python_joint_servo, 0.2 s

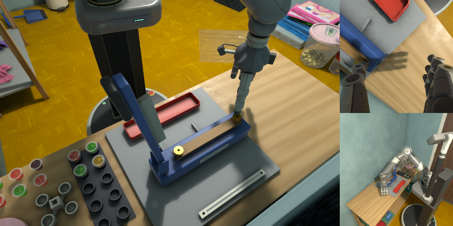R joints -10 49 48 107 -74 60 -74, 453 369 118, 11 -6 -99, -83 54 -13, 152, tips 0 -89 177, 30 90 178, 0 90 178, -30 90 178. Torso joints 796. Base. Camera 893 -8 686, -58 17 -80, 28 96 0
arm.servo_j([-0.172, 0.852, 0.837, 1.861, -1.285, 1.040, -1.290])
arm.gripper.move(0.152)
arm.move_thumb(0.000, -0.089, 0.177)
arm.move_index(0.030, 0.090, 0.178)
arm.move_middle(0.000, 0.090, 0.178)
arm.move_ring(-0.030, 0.090, 0.178)
torso.move(0.796)
base.move(0.000, 0.000, 0.000)

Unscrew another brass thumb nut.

arm.servo_j([-0.124, 0.853, 0.840, 1.876, -1.265, 1.022, -1.314])
arm.move_thumb(0.000, -0.087, 0.178)
base.move(0.000, 0.000, -0.001)
